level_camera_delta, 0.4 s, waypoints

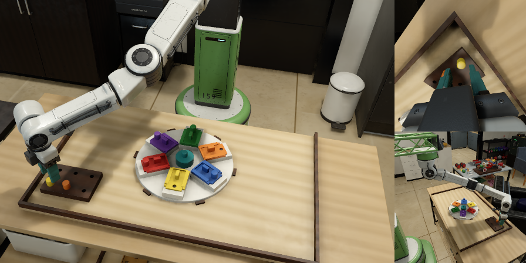R -423 906 793, 1 100 1, -74 0 68, 40. Base. Camera 986, 2 67 74, 100 -3 0

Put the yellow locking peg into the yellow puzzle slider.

R491501495499500501500 B500500500
